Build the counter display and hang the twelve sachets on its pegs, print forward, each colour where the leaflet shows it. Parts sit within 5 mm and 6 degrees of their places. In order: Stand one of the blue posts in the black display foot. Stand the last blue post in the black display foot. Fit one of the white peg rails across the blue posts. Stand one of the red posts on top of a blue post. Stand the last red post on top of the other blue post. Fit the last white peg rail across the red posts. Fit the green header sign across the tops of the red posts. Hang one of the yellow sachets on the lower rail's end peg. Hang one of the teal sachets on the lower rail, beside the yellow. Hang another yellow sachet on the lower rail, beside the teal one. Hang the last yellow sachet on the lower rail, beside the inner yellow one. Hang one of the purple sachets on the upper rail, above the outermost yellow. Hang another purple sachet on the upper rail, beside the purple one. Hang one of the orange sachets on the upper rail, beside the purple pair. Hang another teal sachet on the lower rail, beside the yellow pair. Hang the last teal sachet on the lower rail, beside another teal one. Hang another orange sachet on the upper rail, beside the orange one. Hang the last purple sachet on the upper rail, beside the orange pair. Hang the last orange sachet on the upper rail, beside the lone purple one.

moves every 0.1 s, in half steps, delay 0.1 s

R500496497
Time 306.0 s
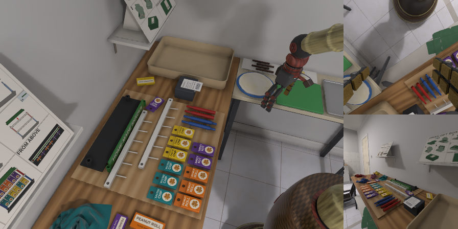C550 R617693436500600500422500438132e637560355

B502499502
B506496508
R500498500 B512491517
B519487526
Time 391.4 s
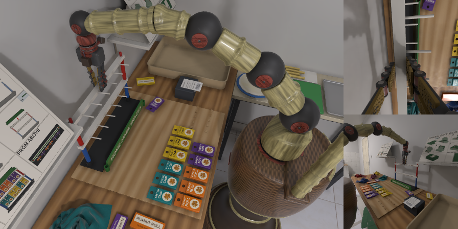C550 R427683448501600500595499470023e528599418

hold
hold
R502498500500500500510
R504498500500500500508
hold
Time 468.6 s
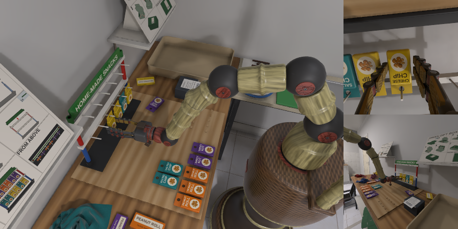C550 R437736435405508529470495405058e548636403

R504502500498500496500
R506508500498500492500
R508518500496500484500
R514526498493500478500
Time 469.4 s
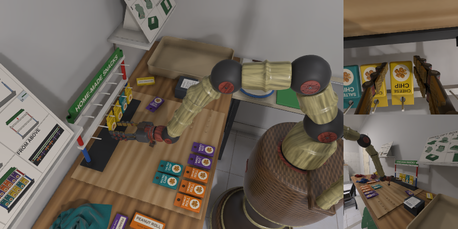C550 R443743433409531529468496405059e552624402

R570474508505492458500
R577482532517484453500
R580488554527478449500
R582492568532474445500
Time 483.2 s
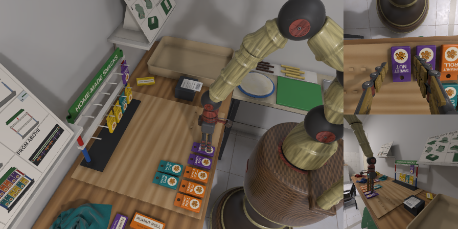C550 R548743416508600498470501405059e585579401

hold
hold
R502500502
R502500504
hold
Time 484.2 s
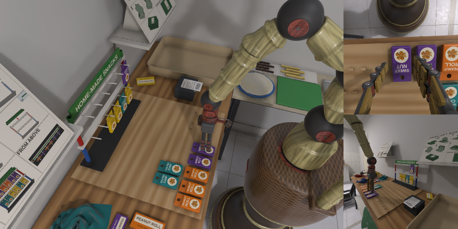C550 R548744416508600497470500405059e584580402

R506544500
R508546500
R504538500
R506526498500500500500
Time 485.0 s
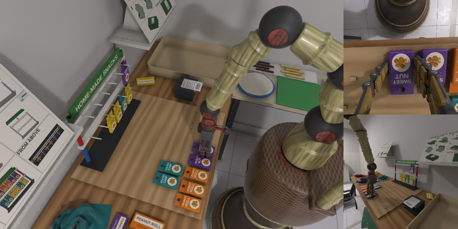C550 R549756416509600497470500405059e577588405

hold
hold
R502498500500500500486
hold
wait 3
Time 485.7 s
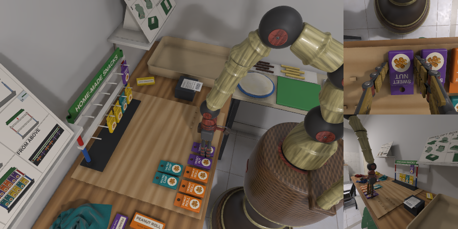C550 R549756416509600497470500405058e576588405

hold
hold
hold
R502498502500500500495
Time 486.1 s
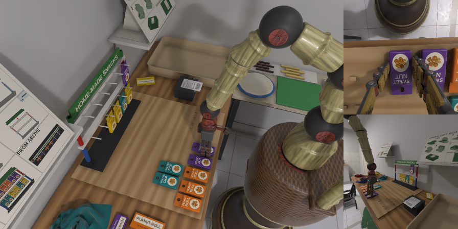C550 R549756416509600497470500405047e577588405

hold
hold
R502498500
hold
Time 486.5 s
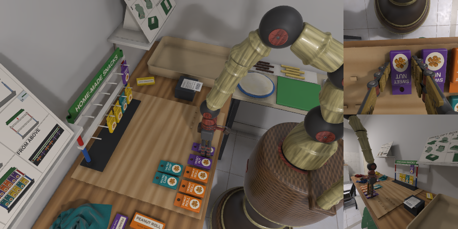C550 R549756416509600497470500405046e577588405

R502498500500500500508
R502492500
R502482500500500500490
R496464504500500504500
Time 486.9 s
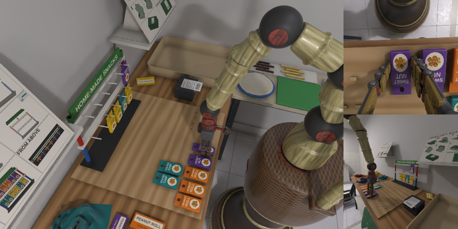C550 R549755416509600497470500405045e577588405

R486446508502502508500
R467440519504502514500
R441448532511504524500
R413458547515506536500
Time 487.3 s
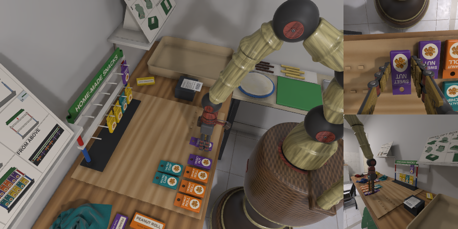C550 R542744419499600501469500405045e585580402

R392464557517506546500
R382462563519506549500
R380458566522506551504
R384452563522506553500
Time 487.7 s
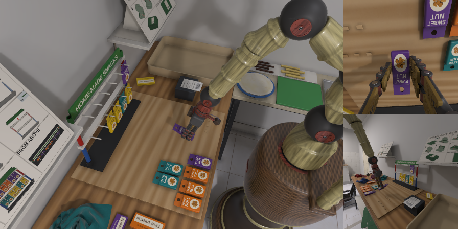C550 R522738430473595512465502406040e587580402

R386446563522506553500
R390438561522506555500
R392430561522506555500
R398424559522504553497
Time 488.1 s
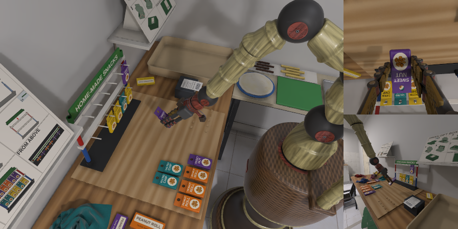C550 R499728442442577526460501408047e587582403

R400416557520502553500
R404414555518498554500
R408412553514492556500
R415418548512488552500
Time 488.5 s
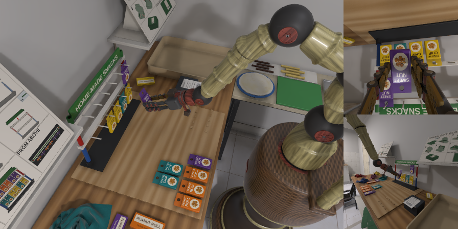C550 R476710454417544534461497408046e582589407

R423432542511488546500
R433448534511490540500
R443464526511494532496
R456480517509496524509
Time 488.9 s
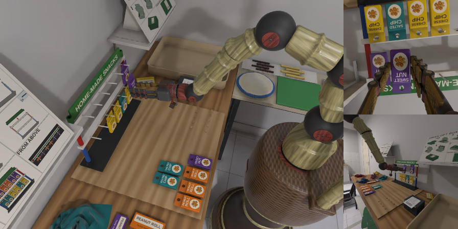C550 R462699462406518530469494405045e576598414

R470490511506498516490
R486496504504500510510
R496496502502500504500
hold
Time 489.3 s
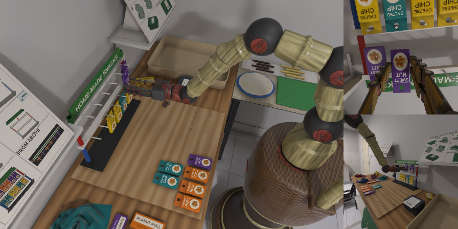C550 R457698463405509530469495405043e573602415

hold
hold
hold
R502496498500500500494
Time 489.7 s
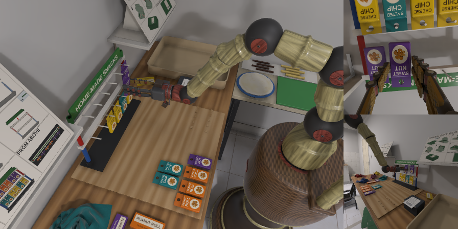C550 R457698463405510530470495405054e573603416

R502496498
hold
hold
hold
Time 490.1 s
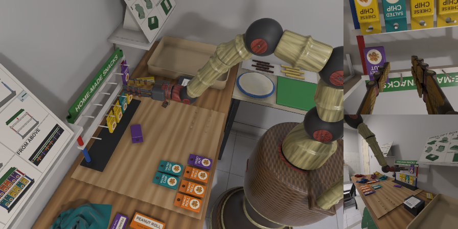C550 R457698463405510530470495405044e573603415

hold
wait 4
R504498498502502496516
R506502494506502490500
R510506488509506480500
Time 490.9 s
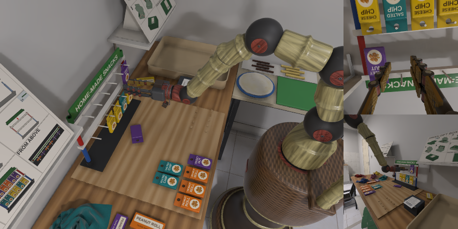C550 R457699463406512531469497405044e573602415

R516514484513508468500
R517516477519508455500
R521522475522504447500
R523522471522494441500
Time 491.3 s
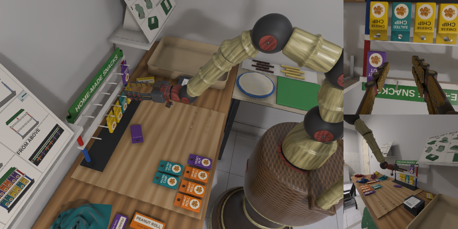C550 R460703459413533538467518407060e576594408

R525526469520482437500
R523526467518472439500
R525528469514468440500
R525528469512466440500
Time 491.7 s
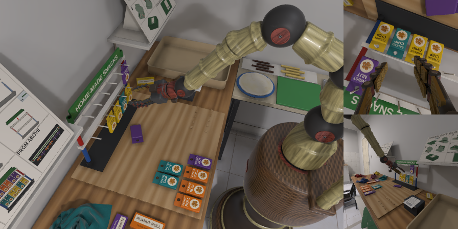C550 R465709452428562531495540408060e579586405

R525524469510464442500
R525526469508460444500
R525526469508458444500
R523526467504454446500
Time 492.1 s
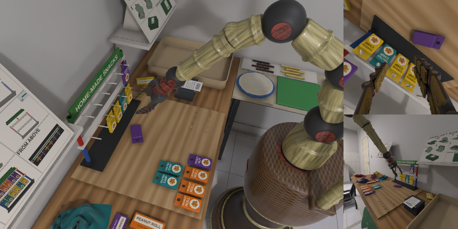C550 R470715446450584520535540415060e576584405

R523530469504452448500
R513536468507442454500
R501546468513430462500
R487552468523428467500
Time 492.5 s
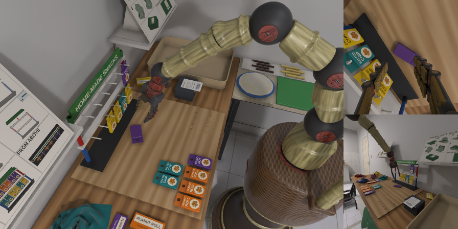C550 R472722440474596510576527440060e567588406

R479554473535432473500
R475548477543440475500
R477544481547448475500
R479536483545456477500
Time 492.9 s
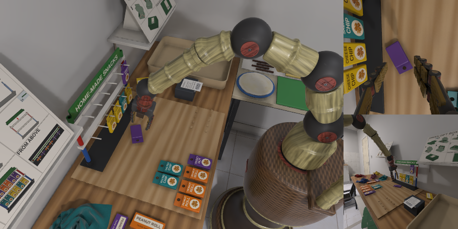C550 R468733435486595527597519485060e556597399

R480534485539460477500
R482528489529464479500
R486526490521468481500
R490518492512476488500
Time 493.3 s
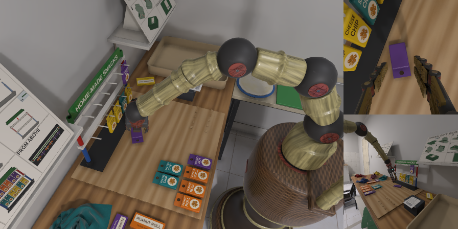C550 R464740432491589544599503513060e548606392

R494510494506484494500
R498502498502492498500
hold
hold
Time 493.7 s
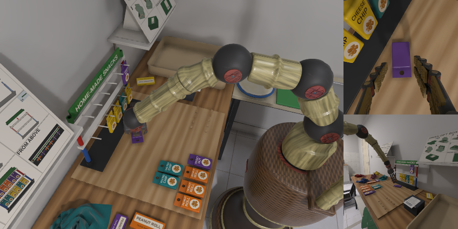C550 R463742431491588546598499521060e547608391

hold
R504506502
R504516502
R504534506
R502544508
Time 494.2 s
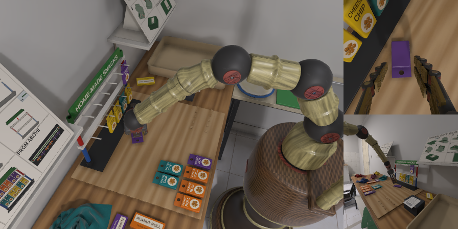C550 R463745431491588546598500521060e545610391

R502546514
R498536516
R500524514
R502512508
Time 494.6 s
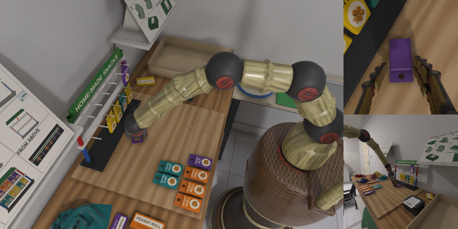C550 R463754434491588546598499521060e542617393

R502502504
hold
hold
R502498502500500500483
hold
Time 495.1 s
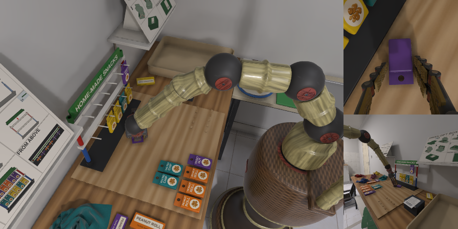C550 R463755434491588546598500521060e542617393

hold
hold
hold
R502496500
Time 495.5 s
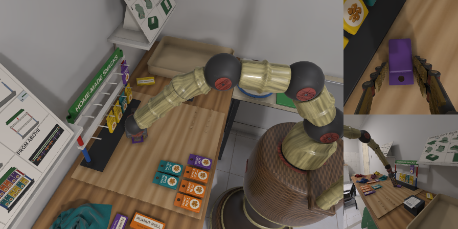C550 R463755434491588546598499521055e542617393

hold
hold
hold
hold
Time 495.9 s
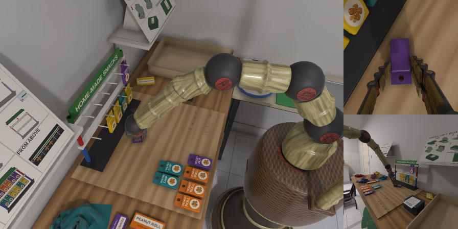C550 R463754434491588546598499521046e542617393

R502492502498498500500
R502482502
R502468502490498504500
R502452500480496507500
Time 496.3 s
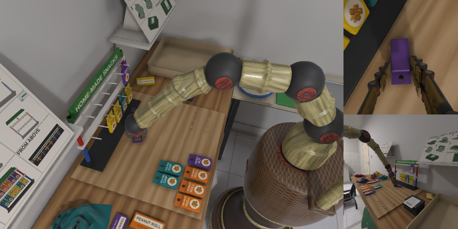C550 R463754434490588546598499522045e543616393

R504448500474494509500
R502454500476494509500
R504466500476496509500
R500470500476496509500
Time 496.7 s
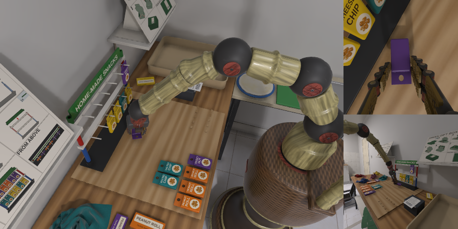C550 R463745434484593532597508524045e548606398

R502468502476500511500
R504464502474506515500
R506466504477512519500
R506478506483516519500
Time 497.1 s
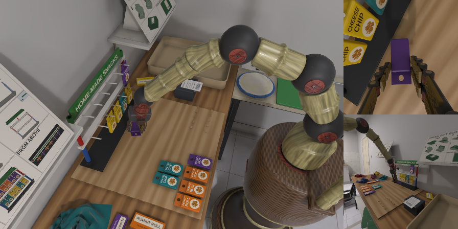C550 R462739434476596515596521520045e554598404

R506492506488516516500
R504498506490516514500
R506498506492518512500
R506494506494520512500
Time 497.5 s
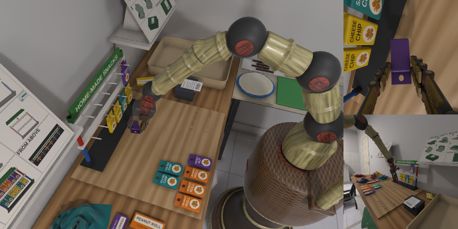C550 R463737435467594511594533507045e557596406

R506494506494520514500
R508496506494520514500
R508496506496520514500
R506494506496520514500
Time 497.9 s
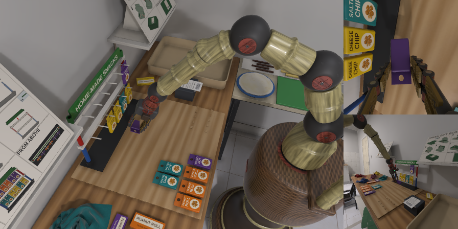C550 R464737436460591513591541493045e559595406

R506496506494520514500
R506496506494520514500
R506496506494518514500
R506496506492518514500
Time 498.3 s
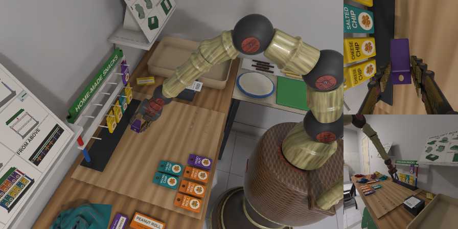C550 R465737437453587516584549479045e561594406

R506496506492520514500
R506494506492520514500
R506494506492518514500
R508498506492518514500
